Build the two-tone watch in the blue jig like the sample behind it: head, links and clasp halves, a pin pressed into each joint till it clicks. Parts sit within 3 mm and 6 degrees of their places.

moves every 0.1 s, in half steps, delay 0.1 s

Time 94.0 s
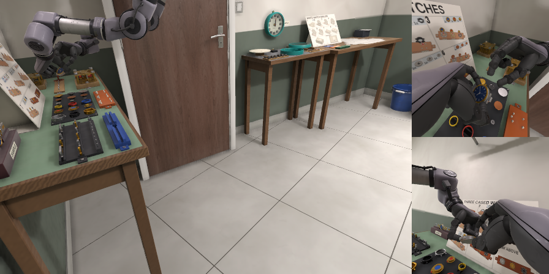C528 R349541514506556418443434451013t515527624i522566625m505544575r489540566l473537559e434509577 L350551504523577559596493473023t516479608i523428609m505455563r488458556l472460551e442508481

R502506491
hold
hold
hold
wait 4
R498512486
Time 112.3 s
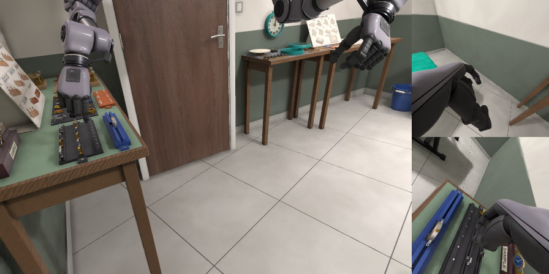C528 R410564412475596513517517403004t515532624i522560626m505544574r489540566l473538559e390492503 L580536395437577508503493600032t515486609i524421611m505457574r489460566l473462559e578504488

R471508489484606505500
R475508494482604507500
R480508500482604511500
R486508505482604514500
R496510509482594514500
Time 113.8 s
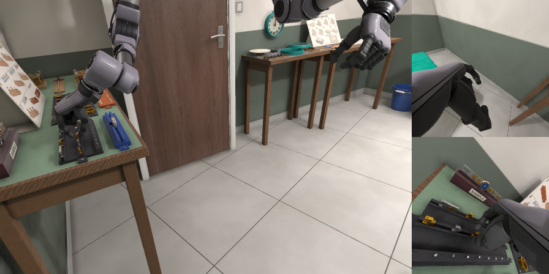C528 R402576410486598513402487486004t515533624i522560626m505544574r489540566l473538559e429517489 L580536395437577508503493600032t515486609i524421611m505457574r489460566l473462559e578504488

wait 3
Rt500504500i500496500
Rt500506500i500494500
Ri500494500
Rt500505500i500494500
hold
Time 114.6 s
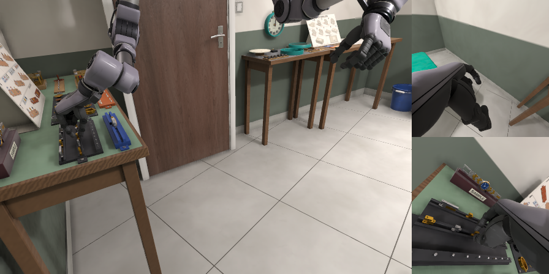C528 R402576411486598513402487486000t515537625i521555626m505544574r489540566l473538559e429517489 L580536395437577508503493600032t515486609i524421611m505457574r489460566l473462559e578504488

Rt500502499i500497498m500500499r500500499l500500499
Ri500497498m500500498
Ri500499499
Ri500500499r500500499l500500499
hold
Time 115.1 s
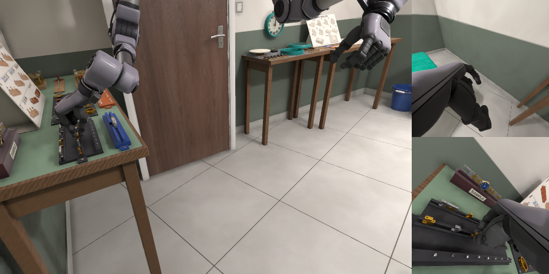C528 R402576411486598513402487486000t514536625i521551626m505544573r489540565l473538559e428517489 L580536395437577508503493600032t515486609i524421611m505457574r489460566l473462559e578504488

hold
R500480500
R503462502
R511458515
R526468536
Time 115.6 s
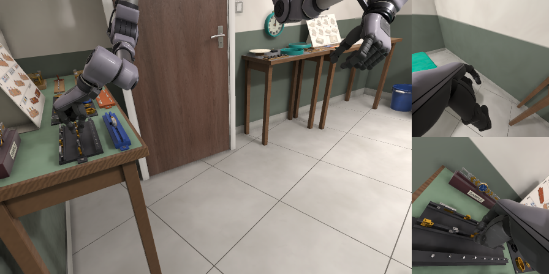C528 R402572411486598512402487486000t514536625i521551626m505544572r489540564l473538558e427516489 L580536395437577508503493600032t515486609i524421611m505457574r489460566l473462559e578504488

R543484559500500500500
R556496576
R560502581
R554502575
R540506554
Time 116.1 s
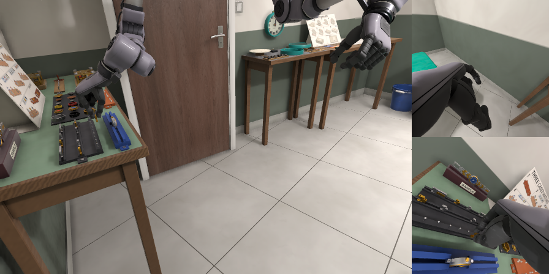C528 R413568427485598512402487486000t514536625i521551626m505544572r489540564l473538558e431519505 L580536395437577508503493600032t515486609i524421611m505457574r489460566l473462559e578504488

R526512536
R511510513
hold
hold
R500500500
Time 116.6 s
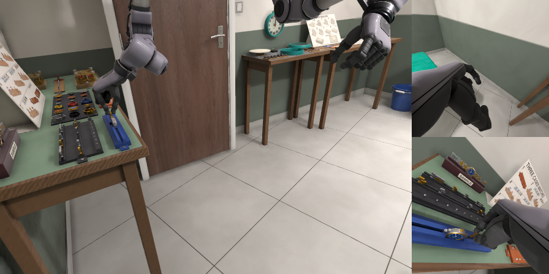C528 R420569435485598512402487486000t514536625i521551626m505544572r489540564l473538558e437519513 L580536395437577508503493600032t515486609i524421611m505457574r489460566l473462559e578504488

hold
hold
hold
R500506500502510504500
R500514500502520507500
R501516498501514506500
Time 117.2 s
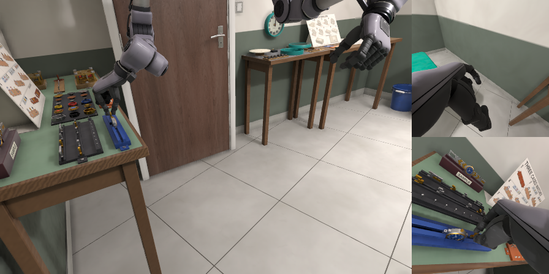C528 R419570436484598514401486491000t514536625i521551626m505544572r489540564l473538558e437520512 L580536395437577508503493600032t515486609i524421611m505457574r489460566l473462559e578504488

R501512498
R500508500
hold
R500500500
hold
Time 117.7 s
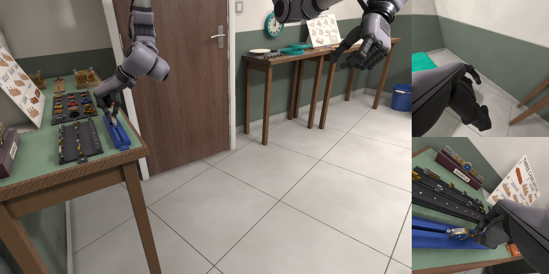C528 R420573435483598515401484495000t514536625i521551626m505544572r489540564l473538558e440520510 L580536395437577508503493600032t515486609i524421611m505457574r489460566l473462559e578504488

hold
hold
hold
R500504500
R500508500t501503499
